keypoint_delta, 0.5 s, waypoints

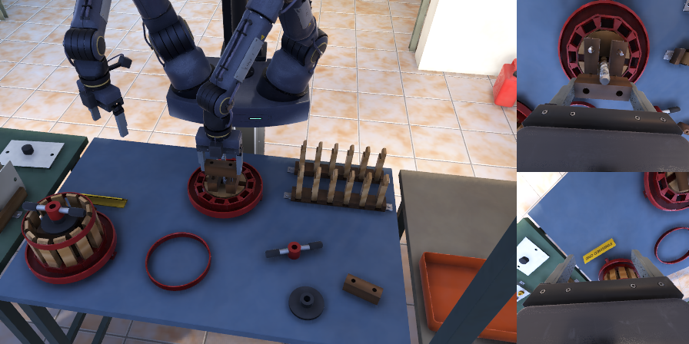R -385 684 870, 0 100 1, 80 0 -60, 100. L -97 795 820, 0 100 0, 99 0 -15, 87. Base. Camera 931, 0 70 71, 100 0 0

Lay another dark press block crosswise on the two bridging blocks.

R500500500 L500526500491500501510500498 B500500500
